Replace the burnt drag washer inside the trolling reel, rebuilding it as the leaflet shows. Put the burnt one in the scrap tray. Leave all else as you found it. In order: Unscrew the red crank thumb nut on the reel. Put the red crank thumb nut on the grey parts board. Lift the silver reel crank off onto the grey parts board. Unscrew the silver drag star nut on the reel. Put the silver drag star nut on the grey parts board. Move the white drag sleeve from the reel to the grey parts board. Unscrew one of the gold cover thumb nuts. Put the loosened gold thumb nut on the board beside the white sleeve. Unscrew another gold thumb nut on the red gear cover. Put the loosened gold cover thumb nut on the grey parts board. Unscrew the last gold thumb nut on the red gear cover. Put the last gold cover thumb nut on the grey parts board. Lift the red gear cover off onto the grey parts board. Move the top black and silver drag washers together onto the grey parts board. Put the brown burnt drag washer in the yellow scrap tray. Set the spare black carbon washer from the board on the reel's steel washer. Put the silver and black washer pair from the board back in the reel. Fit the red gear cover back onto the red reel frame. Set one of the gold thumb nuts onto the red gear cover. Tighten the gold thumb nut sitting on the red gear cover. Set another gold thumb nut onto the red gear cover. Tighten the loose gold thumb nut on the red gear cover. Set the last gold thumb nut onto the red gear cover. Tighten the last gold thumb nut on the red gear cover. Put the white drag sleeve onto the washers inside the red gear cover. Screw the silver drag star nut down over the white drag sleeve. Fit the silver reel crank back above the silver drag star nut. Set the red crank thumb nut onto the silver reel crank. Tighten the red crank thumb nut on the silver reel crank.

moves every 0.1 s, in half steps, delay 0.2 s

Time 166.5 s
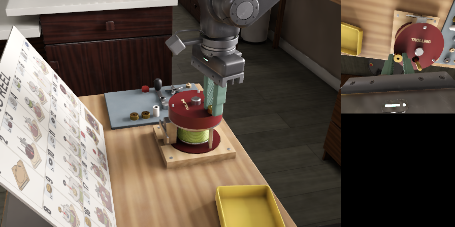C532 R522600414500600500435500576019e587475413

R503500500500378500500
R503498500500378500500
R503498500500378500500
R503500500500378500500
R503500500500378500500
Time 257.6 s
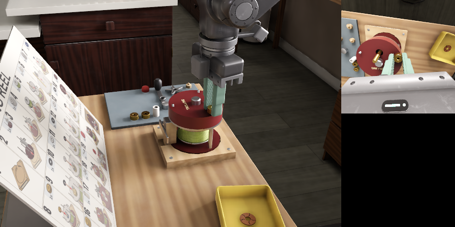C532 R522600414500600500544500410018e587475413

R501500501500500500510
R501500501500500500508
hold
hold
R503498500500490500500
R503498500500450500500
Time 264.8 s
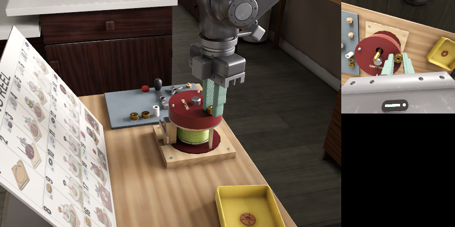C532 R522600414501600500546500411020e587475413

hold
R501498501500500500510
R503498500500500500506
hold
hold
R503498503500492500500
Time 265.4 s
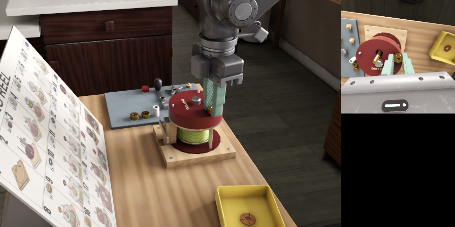C532 R522600414501600500544500410023e587475413

R503498503500450500500
R501498501500404500500
R503498500500382500500
R503498500500378500500
R503498500499378501500
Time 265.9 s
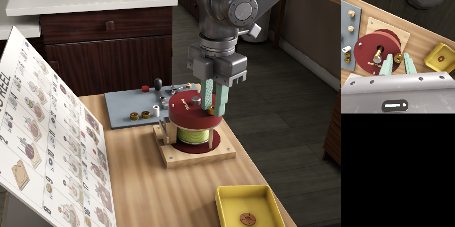C532 R522600414501600500573500432026e587475413

R501498501499380501500
R503498503500380500500
R501498501500378500500
R503500500500378500500
R501500501500378500500
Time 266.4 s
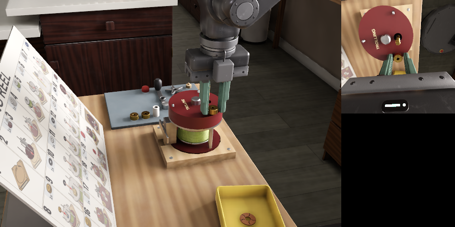C532 R522600414500600500589500546026e587475413

R501498501500378500500
R501498501500378500500
R503498500500378500500
R503498500500380500500
R503498500500380500500
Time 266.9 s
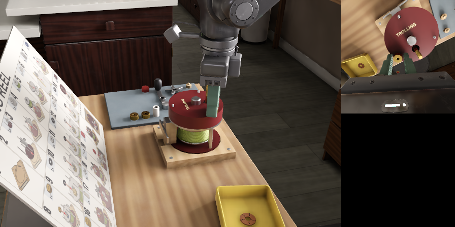C532 R522600414500600500497500600026e587475413

R501498501500378500500
R501498501500378500500
R501498501500378500500
R503498500500378500500
R503500500499378501500
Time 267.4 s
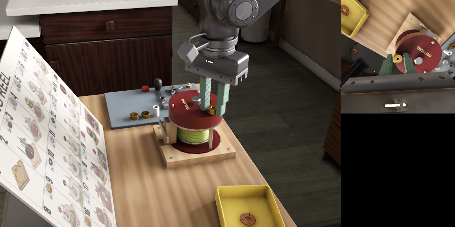C532 R522600414500600500409500541026e587475413

R504500501499378501500
R503498503500378500500
R501498501500380500500
R503498500500380500500
R503498500500378500500
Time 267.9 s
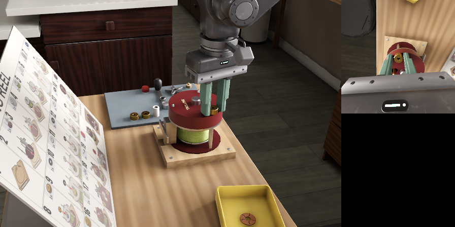C532 R522600414500600500424500435026e587475413

R501498501500386500500
R501498501499428501500
R501498501499474501500
R503498500500496500500
hold
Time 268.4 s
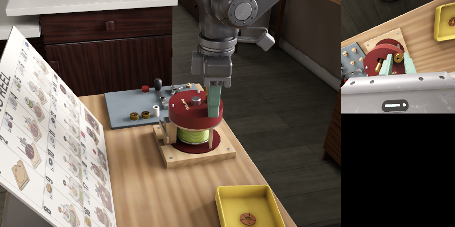C532 R522600414500600500502500400026e587475413

R503498500500500500474
hold
hold
hold
hold
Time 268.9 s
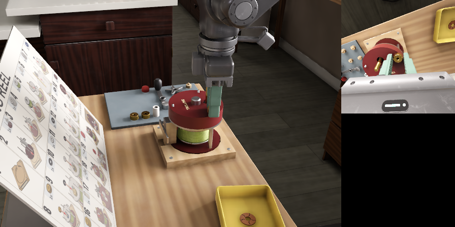C532 R522600414501600500502500400019e587475413

hold
R501500501500508500500
R501500501500550500500
R501500501500596500500
R501500501500618500500
R501500501500620500500
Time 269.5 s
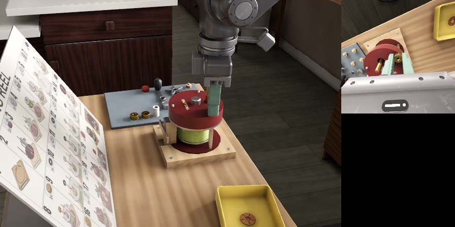C532 R522600414501600500477500403018e587475413

R501500501500622500500
R501500501500622500500
R503500503500622500500
R503500503500622500500
R503500503500622500500
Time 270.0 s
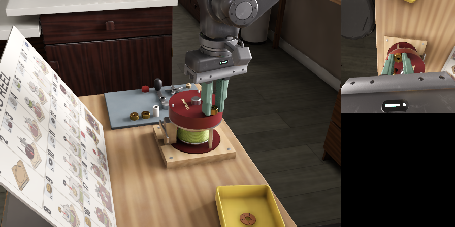C532 R522600414500600499406500467018e587475413

R503500503500620500500
R503500503500620500500
R503500503500622500500
R503500503500622500500
R503500503500622500500
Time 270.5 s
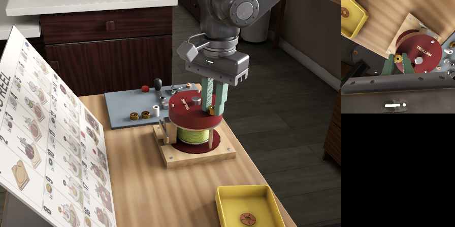C532 R522600414500600500429500570018e587475413

R503500503500622500500
R503500503500622500500
R503500503500622500500
R503500503500622500500
R503500503500622500500
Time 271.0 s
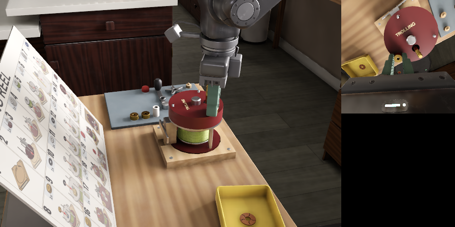C532 R522600414500600500533500594018e587475413

R503500503500622500500
R503500503500622500500
R501500501500622500500
R501500501500622500500
R501500501500620500500
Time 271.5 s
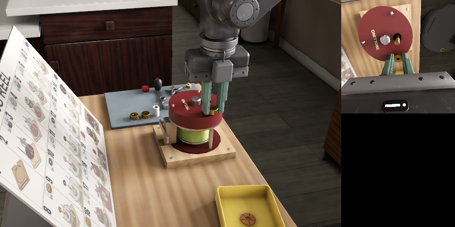C532 R522600414500600501600500500018e587475413

R501500501500620500500
R501500501500614500500
R501500501500572500500
R501500501500528500500
hold
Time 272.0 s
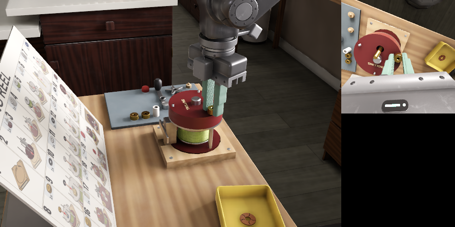C532 R522600414501600500549500413018e587475413

hold
R501500501500498500510
R501500501500498500508
hold
hold
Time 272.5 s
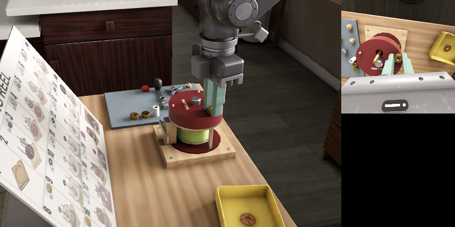C532 R522600414501600500545500411018e587475413

hold
hold
R503498500499492501500
R503498500499450501500
R504498501500406500500
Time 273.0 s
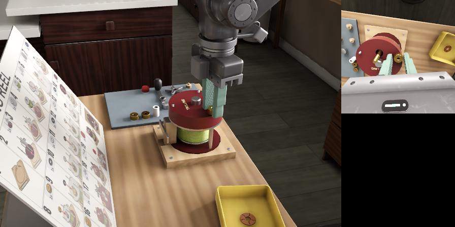C532 R522601414500600500547500412026e586475413

R503498503500384500500
R501498501500380500500
R501498501500378500500
R503498500500378500500
R503498500500378500500
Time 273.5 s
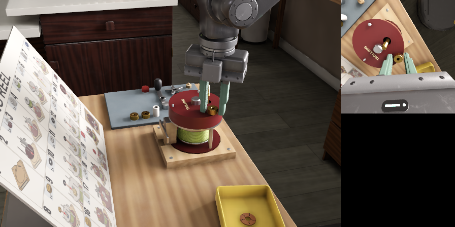C532 R522600414500600500600500492026e587475413

R503498500500378500500
R501498501500378500500
R501498501500378500500
R501498501500378500500
R503500500500380500500
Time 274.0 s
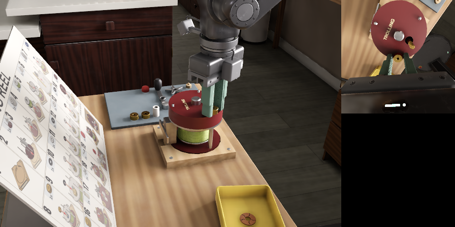C532 R522600414500600501550500586026e587475413

R503500500500380500500
R501498501500378500500
R501498501500378500500
R501498501500378500500
R503498500500378500500
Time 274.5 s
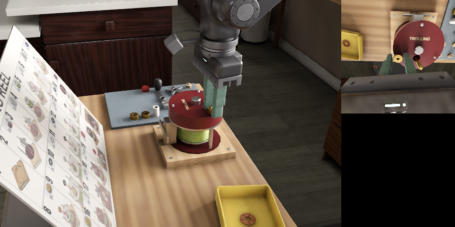C532 R522600414500600500454500589026e587475413

R503498500500378500500
R504498501500378500500
R503498503500378500500
R501498501500380500500
R501500501500380500500
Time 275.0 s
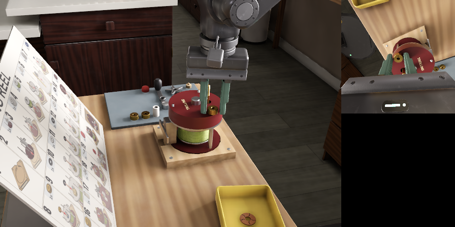C532 R522600414500600500401500485026e587475413

R503500500500378500500
R503498500500378500500
R503498500500378500500
R501498501500386500500
R501498501500428500500
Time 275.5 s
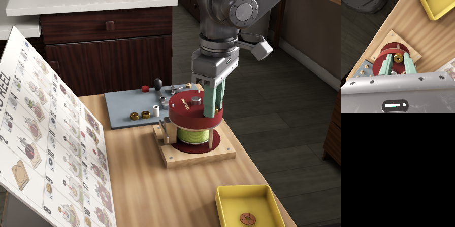C532 R522600414500600500460500408026e587475413

hold
R503498500499496501500
hold
hold
R503498503500502500474
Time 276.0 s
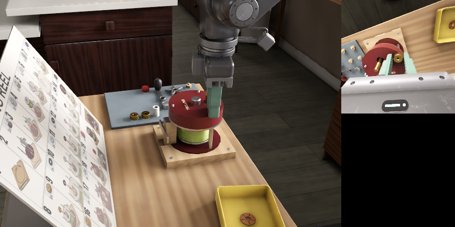C532 R522600414500600500502500400026e587475413

hold
R501498501500500500500
hold
hold
hold
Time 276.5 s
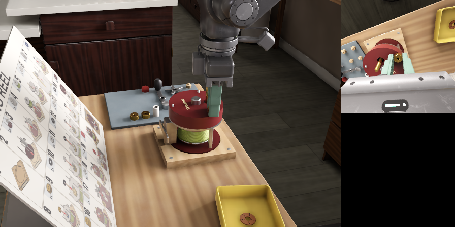C532 R522600414500600500502500400020e587475413

R501500501500508500500
R501500501500550500500
R503500500500594500500
R501500501500616500500
R501500501500622500500
R501500501500622500500
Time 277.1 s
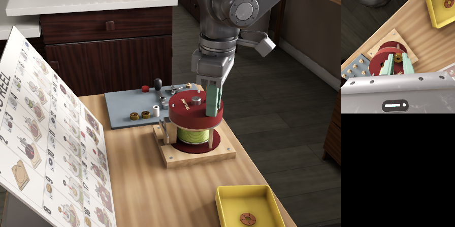C532 R522600414500600500447500415019e587475413

R501500501500622500500
R501500501500622500500
R501500501500622500500
R501500501500622500500
R501500501500622500500
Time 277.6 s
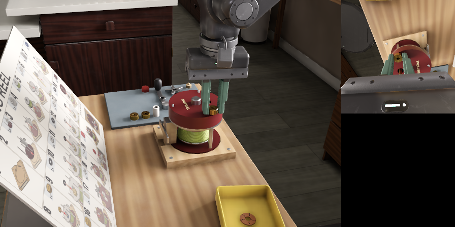C532 R522600414500600500401500511019e587475413

R501500501500620500500
R503500500500620500500
R503500500500622500500
R503500500500622500500
R503500500500622500500
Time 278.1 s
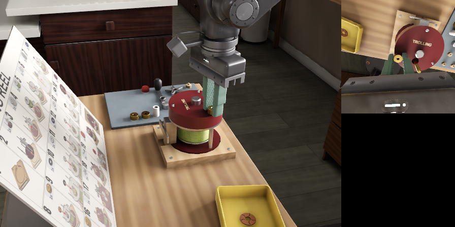C532 R522600414500600500467500594019e587475413

R503500500500622500500
R503500500500622500500
R503500500500622500500
R503500500500622500500
R503500500500622500500
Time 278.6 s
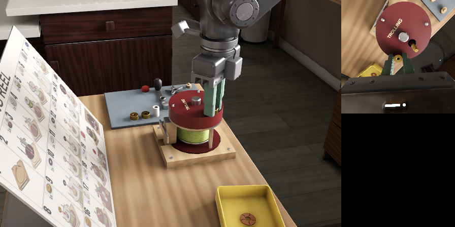C532 R522600414500600500571500571019e587475413

R503500500500622500500
R503500500500622500500
R503500500500622500500
R503500500500620500500
R503500500500620500500
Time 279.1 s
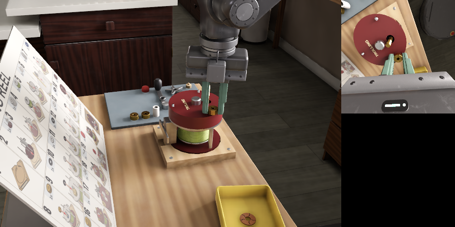C532 R522601414500600500594500466019e587475413

R503500500500614500500
R503500500500572500500
R503500500500528500500
hold
hold
